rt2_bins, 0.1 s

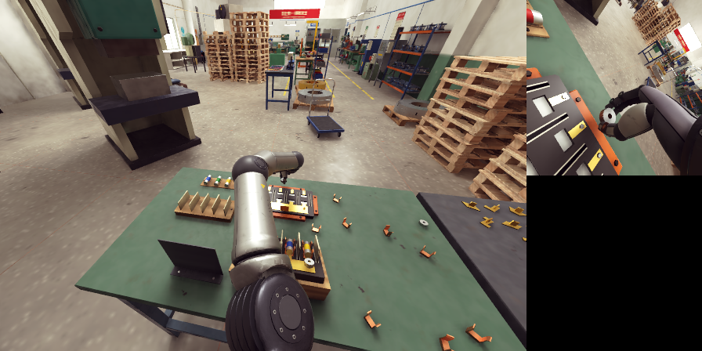R 82 -764 907, 0 0 -100, 26 -96 0, 21, tips 13 21 104, 21 54 106, 5 54 105, -9 37 47. Base. Head -80 38. Camera 65 -89 1456, 14 -78 -62, -98 -17 0

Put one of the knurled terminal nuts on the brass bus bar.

0 131 134 128 128 128 147 236 128 128 128 128 128 128 128 128 128 128 128 128 128 128 128 128 128
